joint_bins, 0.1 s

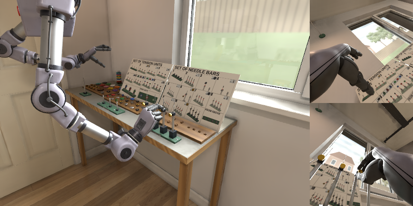R joints -20 9 67 2 79 23, 352 -313 127, 96 27 0, 5 -19 98, 8, tips 15 35 124, 21 58 125, 5 58 125, -12 43 56, -28 40 51. L joints -58 15 135 0 29 -1, 289 257 299, 92 -14 -37, -34 20 -92, 96, tips 15 12 123, 26 -105 124, 5 -106 125, -16 -106 122, -40 -102 103. Torso joints 621. Base. Camera -16 -919 434, 46 81 -35, 87 -49 1

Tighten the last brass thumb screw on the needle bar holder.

120 121 148 146 102 146 0 128 128 128 128 128 128 128 128 128 128 128 128 128 128 128 128 127 128 127 128 129 255 128 128 128 128 128 128 128 128 128 128 128 128 128 128 128 128 128 128 128
